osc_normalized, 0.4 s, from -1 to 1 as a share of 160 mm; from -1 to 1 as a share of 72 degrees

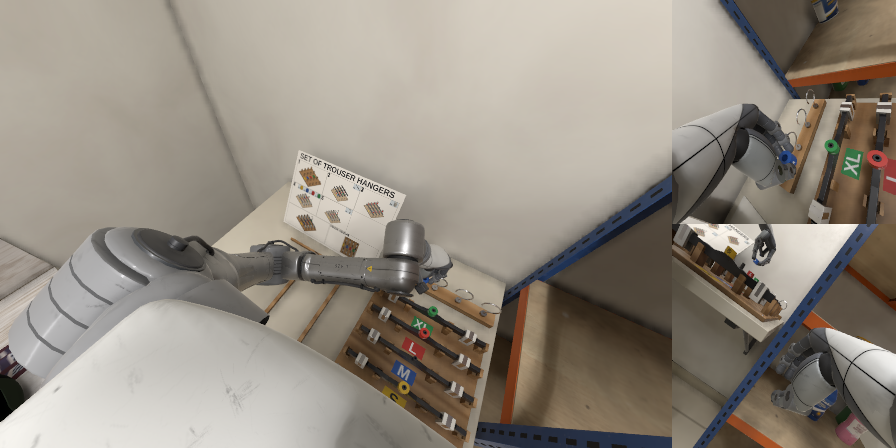R 98 -331 811, 49 5 -87, 87 7 50, 26, tips 15 30 134, 25 71 135, 6 72 136, -11 72 131. L 481 -12 1012, 0 1 -100, -77 64 0, 16, tips 16 -34 134, 26 -65 135, 7 -67 136, -11 -47 60. Base. Head 33 51. Camera 117 38 1593, 53 35 -78, 55 -84 0

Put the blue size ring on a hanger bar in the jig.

[-0.001, 0.003, 0.001, 0.000, 0.000, 0.000, 0.50, 0.000, 0.000, 0.000, 0.000, 0.000, 0.000, 0.000, 0.000, 0.000, 0.000, 0.000, 0.000, 0.000, -0.098, 0.001, -0.001, -0.002, -0.007, 0.98, -0.001, 0.013, 0.004, -0.003, -0.008, 0.000, 0.002, -0.007, 0.002, 0.000, 0.000, 0.000, 0.000, 0.000, 0.000, 0.000, 0.000]
